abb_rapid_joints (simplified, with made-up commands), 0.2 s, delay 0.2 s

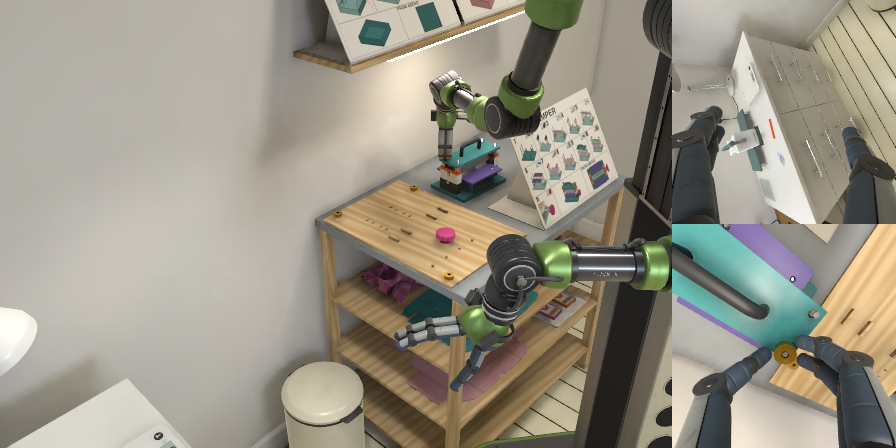R joints 79 15 74 -21 -57 -146, 154 -743 135, 0 5 -100, 29 96 5, 26, tips 0 -22 146, 12 21 146, -12 21 146. L joints -5 -26 121 0 -85 0, 416 191 198, 76 -7 -65, -64 6 -76, 126, tips 0 75 145, 12 -74 147, -12 -74 147. Torso joints 838. Base. Camera 622 999 996, -6 -85 -52, -99 10 -6
T_ROB_R: MoveAbsJ [78.7,14.7,74.0,-20.6,-56.6,-145.6], v10, fine, tool0;
T_ROB_R: g_MoveTo 26.4;
T_ROB_R: Set_thumb [0.0,-22.4,145.6];
T_ROB_R: Set_index [11.5,21.0,146.4];
T_ROB_R: Set_middle [-11.5,21.1,146.3];
T_ROB_L: MoveAbsJ [-4.9,-26.3,120.8,0.0,-84.6,-0.1], v10, fine, tool0;
T_ROB_L: g_MoveTo 126.1;
T_ROB_L: Set_thumb [0.0,75.2,145.4];
T_ROB_L: Set_index [11.5,-74.0,146.6];
T_ROB_L: Set_middle [-11.5,-74.0,146.6];
Set_torso [838.3];
Set_base [0.0,0.0,0.0];

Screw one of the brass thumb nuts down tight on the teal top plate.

T_ROB_R: MoveAbsJ [79.3,14.2,74.6,-18.0,-55.0,-149.7], v60, fine, tool0;
T_ROB_R: g_MoveTo 26.3;
T_ROB_R: Set_thumb [0.0,-22.3,145.6];
T_ROB_R: Set_index [11.5,20.6,146.3];
T_ROB_R: Set_middle [-11.5,20.6,146.3];
T_ROB_L: Set_index [11.5,-74.1,146.5];
T_ROB_L: Set_middle [-11.5,-74.1,146.5];
